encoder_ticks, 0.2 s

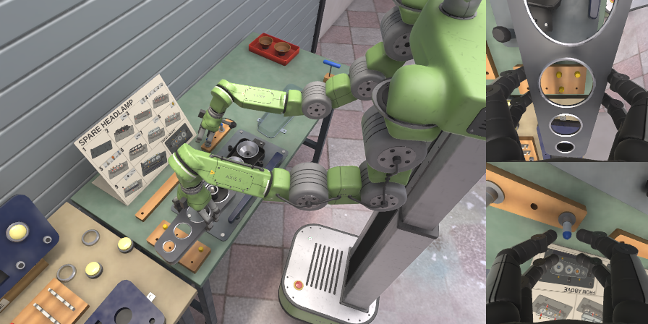R joints -12 19 21 56 154 88 64, 661 -77 57, 36 7 -93, -21 98 0, 23, tips 18 -20 147, 18 20 146, -18 20 146, -18 -20 146. L joints 13 -10 74 43 51 -137 24, 513 297 159, 0 0 -100, -97 26 0, 91, tips 19 54 147, 18 -53 147, -18 -51 147, -18 52 146. Torso joints 821. Base. Camera 215 751 1094, 20 -58 -79, -94 -33 0
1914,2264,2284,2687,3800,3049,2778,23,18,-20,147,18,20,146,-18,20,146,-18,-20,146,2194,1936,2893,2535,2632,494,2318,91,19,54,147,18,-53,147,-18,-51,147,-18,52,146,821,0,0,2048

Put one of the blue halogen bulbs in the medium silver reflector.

1914,2266,2277,2682,3805,3035,2783,24,18,-20,147,18,20,146,-18,20,146,-18,-20,146,2194,1936,2894,2535,2632,493,2319,77,18,22,144,16,-5,139,-20,-6,138,-20,9,138,821,0,0,2048
